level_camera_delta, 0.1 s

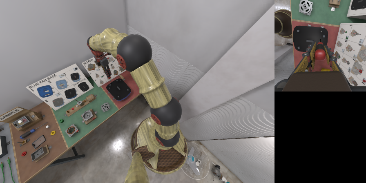R -261 622 538, 0 100 1, -77 0 64, 28. Camera 1704, 0 87 50, 100 0 0

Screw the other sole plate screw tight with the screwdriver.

R475500478499439500472
